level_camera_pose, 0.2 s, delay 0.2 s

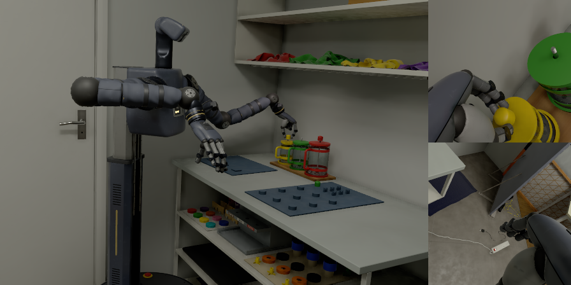R 7 325 1361, 0 100 0, 70 0 -72, 96, tips 15 -12 123, 21 106 124, 4 106 125, -13 107 122, -28 104 102. L 429 398 2418, -1 100 0, -99 -1 -14, 19, tips 16 -30 124, 23 -64 125, 6 -63 124, -10 -41 57, -22 -41 51. Base. Camera 565, 1 19 98, 100 -5 0
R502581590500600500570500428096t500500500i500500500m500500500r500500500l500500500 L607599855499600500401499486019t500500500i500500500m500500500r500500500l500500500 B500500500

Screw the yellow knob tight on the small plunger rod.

L607600855500600500414500551004t501488497i499506499m500506498r500499500
